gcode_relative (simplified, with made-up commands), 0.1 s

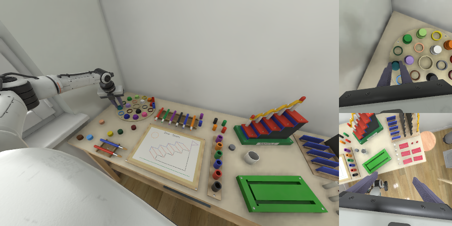R 329 -419 1107, 17 -4 -98, -26 -97 0, 128. L 506 630 783, 23 19 -96, 65 -76 0, 26. Base. Head 29 43. Camera 143 40 1277, 64 35 -68, 48 -88 0

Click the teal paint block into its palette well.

T2 G91 G1 X-0.4 Y-0.4 Z-9.8 A0.0 B0.0 C0.0 S0.0
